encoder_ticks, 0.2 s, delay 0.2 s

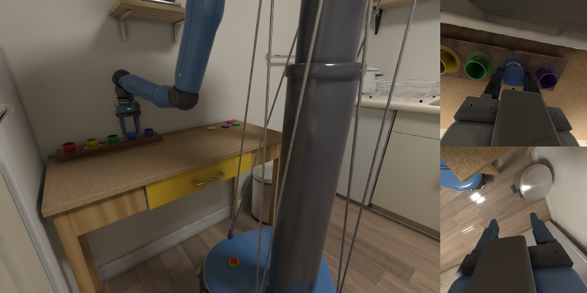R joints 22 -7 117 2 -104 -111, 381 -331 820, 10 0 -99, 99 -1 10, 70. L joints 41 14 92 2 -101 -23, 429 507 821, 9 3 -100, 30 -95 0, 47. Torso joints 672. Base. Camera -542 400 1078, 89 -29 -36, -31 -95 -2
2301,1964,3377,2075,864,783,70,2513,2204,3094,2071,899,1785,47,672,0,0,2048

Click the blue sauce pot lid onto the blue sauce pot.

2297,1966,3376,2073,862,787,70,2512,2207,3072,2070,912,1785,41,672,0,0,2048
